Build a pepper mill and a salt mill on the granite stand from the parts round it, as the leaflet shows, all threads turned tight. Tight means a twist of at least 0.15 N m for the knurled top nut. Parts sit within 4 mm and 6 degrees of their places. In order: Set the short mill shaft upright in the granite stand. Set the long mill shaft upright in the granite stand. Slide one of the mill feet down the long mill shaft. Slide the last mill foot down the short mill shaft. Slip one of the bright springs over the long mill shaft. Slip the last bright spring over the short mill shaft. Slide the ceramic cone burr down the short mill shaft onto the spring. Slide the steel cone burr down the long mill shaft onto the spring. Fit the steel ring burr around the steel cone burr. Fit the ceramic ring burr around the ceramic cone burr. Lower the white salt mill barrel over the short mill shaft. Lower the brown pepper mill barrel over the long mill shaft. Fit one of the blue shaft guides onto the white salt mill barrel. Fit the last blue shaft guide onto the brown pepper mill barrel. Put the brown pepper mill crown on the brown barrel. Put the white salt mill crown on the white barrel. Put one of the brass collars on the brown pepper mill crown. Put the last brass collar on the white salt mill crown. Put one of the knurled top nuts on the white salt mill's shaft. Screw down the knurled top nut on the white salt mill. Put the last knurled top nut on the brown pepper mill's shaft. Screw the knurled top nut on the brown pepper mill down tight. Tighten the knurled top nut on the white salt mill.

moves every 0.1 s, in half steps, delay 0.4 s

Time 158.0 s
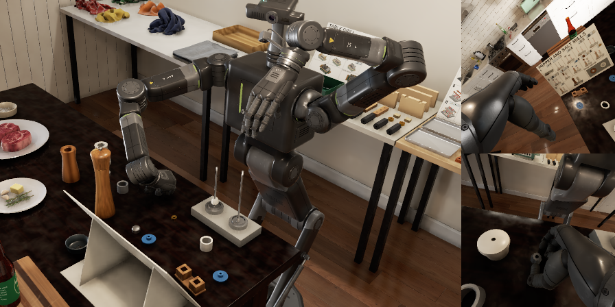C533 R452766602477591536584500555020t517522606i517571607m507544574r490540566l478538559e427694635 L525646512500600500568500573096t515512623i521394624m504394625r487393622l472396602e616618549

hold
Rt499500501
hold
hold
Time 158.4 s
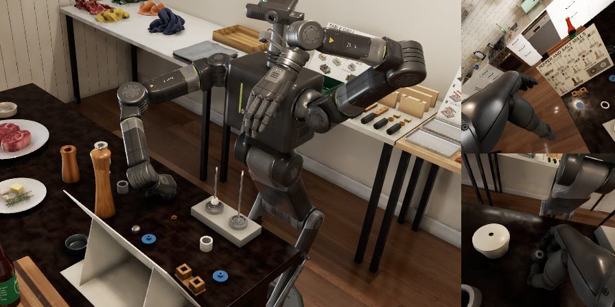C533 R452770602477591536584500555020t517523606i517571607m507544574r490540566l478538559e428697635 L526646512500600500568500573096t515512623i521394624m504394625r487393622l472396602e616618549

R499500503i499501501
Rt499503501i500498501
Rt499505501i500496501
Rt500505500i501495500
